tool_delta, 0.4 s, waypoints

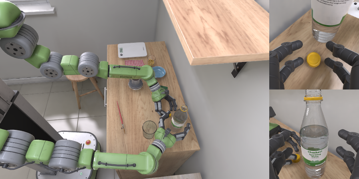R 200 720 350, 62 12 78, 78 0 -62, 88, tips 18 -52 147, 18 52 147, -18 52 147, -18 -52 147. L 191 815 454, 50 61 -61, -77 -1 -64, 42, tips 18 29 146, 18 -29 147, -18 -29 146, -18 29 147. Camera 852, 0 80 60, 100 0 0

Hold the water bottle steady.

R492501532500500500501t500500500i500500500m500500500r500500500 L497499513500500500501i500500500m500500500r500500500
